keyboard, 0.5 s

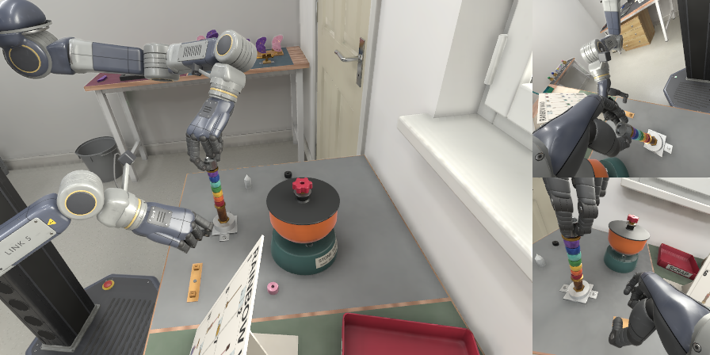R -208 492 489, 6 93 37, 99 -1 -13, 29, tips 16 17 107, 16 78 108, 6 44 74, -10 40 66, -22 39 60. L -158 377 606, 0 100 0, 61 0 79, 21, tips 15 -29 124, 24 -64 125, 6 -65 125, -10 -43 56, -22 -41 51. Base. Camera 585, -5 58 81, 100 8 0

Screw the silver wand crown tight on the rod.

L> a1 w1 q48 z8 thumb -1 5 0 index 0 -5 0 middle 0 -5 0 ring 0 1 2 little 0 1 2
